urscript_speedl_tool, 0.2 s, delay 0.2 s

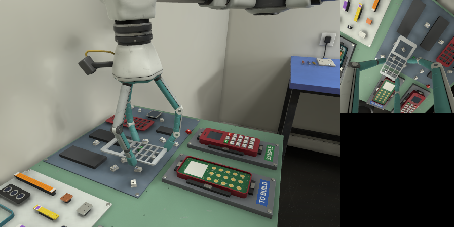R -51 255 382, 4 100 0, 44 -2 90, 71, tips 0 -44 199, 35 20 199, -35 21 199. Base. Camera 1105, 0 43 90, 100 1 0

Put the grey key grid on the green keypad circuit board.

speedl(in_tool([-0.226, 0.046, 0.015, -0.05, -0.11, 0.00]), a=5)
rq_move(174)
set_thumb([0.000, 0.000, 0.000])
set_index([0.000, 0.000, 0.000])
set_middle([0.000, 0.000, 0.000])
set_base([0.000, 0.000, 0.00])
